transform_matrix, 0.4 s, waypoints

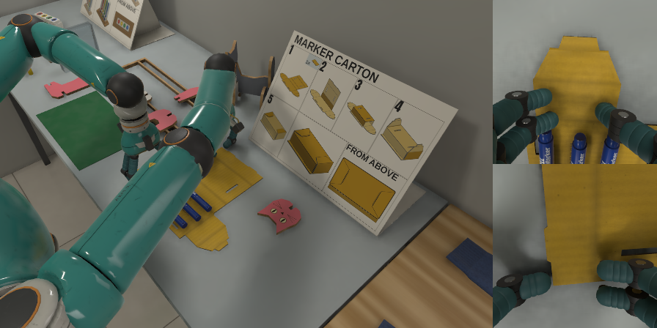R 610 75 6, -10 0 -99, -99 -3 10, 36, tips 0 -28 134, 12 25 129, -12 24 129. L 427 103 19, -2 -12 -99, 100 1 -2, 35, tips 0 27 144, 12 -28 145, -12 -22 145. Base. Camera 158 -535 712, 47 52 -71, 74 -68 -1
right matrix: 0.029 -0.994 -0.104 0.610 -1.000 -0.030 0.005 0.075 -0.008 0.104 -0.995 0.006; gripper: 0.036; thumb: 0.000 -0.028 0.134; index: 0.012 0.025 0.129; middle: -0.012 0.024 0.129
left matrix: -0.011 1.000 -0.017 0.427 0.993 0.009 -0.120 0.103 -0.120 -0.018 -0.993 0.019; gripper: 0.035; thumb: 0.000 0.027 0.144; index: 0.012 -0.028 0.145; middle: -0.012 -0.022 0.145
base: 0.000 0.000 0.000

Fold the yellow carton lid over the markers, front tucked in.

right matrix: 0.022 -0.992 -0.120 0.599 -1.000 -0.023 0.004 0.069 -0.007 0.120 -0.993 0.005; gripper: 0.047; thumb: 0.000 -0.033 0.128; index: 0.012 0.031 0.131; middle: -0.012 0.030 0.131
left matrix: -0.012 1.000 -0.025 0.427 0.992 0.009 -0.125 0.104 -0.124 -0.026 -0.992 0.009; gripper: 0.036; thumb: 0.000 0.027 0.145; index: 0.012 -0.026 0.146; middle: -0.012 -0.026 0.146
